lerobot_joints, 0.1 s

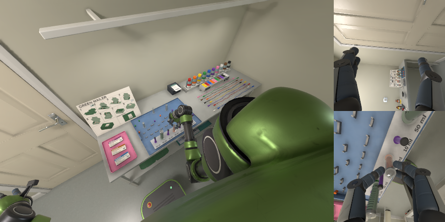R joints 26 -2 110 31 -87 127, 456 -351 108, -5 -2 -100, -86 -51 5, 17, tips 0 -18 144, 12 16 146, -12 16 146. L joints 34 -12 143 0 -80 0, 467 483 388, 83 56 0, 0 0 -100, 126, tips 0 75 145, 12 -74 147, -12 -74 147. Torso joints 749. Base. Head -33 52. Camera 95 -42 899, 52 -34 -78, -55 -84 0
{"right_j1.pos": 26.5, "right_j2.pos": -1.9, "right_j3.pos": 109.9, "right_j4.pos": 30.6, "right_j5.pos": -86.5, "right_j6.pos": 127.3, "right_grip.pos": 14, "right_thumb_x.pos": 0.0, "right_thumb_y.pos": -18.0, "right_thumb_z.pos": 144.1, "right_index_x.pos": 11.5, "right_index_y.pos": 16.3, "right_index_z.pos": 145.9, "right_middle_x.pos": -11.5, "right_middle_y.pos": 16.0, "right_middle_z.pos": 146.3, "left_j1.pos": 34.4, "left_j2.pos": -12.3, "left_j3.pos": 142.5, "left_j4.pos": 0.3, "left_j5.pos": -80.2, "left_j6.pos": -0.2, "left_grip.pos": 100, "left_thumb_x.pos": 0.0, "left_thumb_y.pos": 75.2, "left_thumb_z.pos": 145.4, "left_index_x.pos": 11.5, "left_index_y.pos": -74.1, "left_index_z.pos": 146.5, "left_middle_x.pos": -11.5, "left_middle_y.pos": -74.1, "left_middle_z.pos": 146.5, "t1.pos": 749.2, "forward.pos": 0.0, "left.pos": 0.0, "turn_left.pos": 0.0, "pan.pos": -33.2, "tilt.pos": 51.6}

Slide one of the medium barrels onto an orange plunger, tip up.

{"right_j1.pos": 26.7, "right_j2.pos": -1.7, "right_j3.pos": 111.1, "right_j4.pos": 30.7, "right_j5.pos": -87.1, "right_j6.pos": 128.7, "right_grip.pos": 26, "right_thumb_x.pos": 0.0, "right_thumb_y.pos": -26.6, "right_thumb_z.pos": 144.6, "right_index_x.pos": 11.5, "right_index_y.pos": 25.3, "right_index_z.pos": 145.9, "right_middle_x.pos": -11.5, "right_middle_y.pos": 26.0, "right_middle_z.pos": 146.3, "left_j1.pos": 34.4, "left_j2.pos": -12.3, "left_j3.pos": 142.6, "left_j4.pos": 0.4, "left_j5.pos": -80.2, "left_j6.pos": -0.3, "left_grip.pos": 100, "left_thumb_x.pos": 0.0, "left_thumb_y.pos": 75.2, "left_thumb_z.pos": 145.4, "left_index_x.pos": 11.5, "left_index_y.pos": -74.1, "left_index_z.pos": 146.5, "left_middle_x.pos": -11.5, "left_middle_y.pos": -74.1, "left_middle_z.pos": 146.5, "t1.pos": 749.4, "forward.pos": 0.1, "left.pos": -0.1, "turn_left.pos": 0.0, "pan.pos": -33.2, "tilt.pos": 51.6}
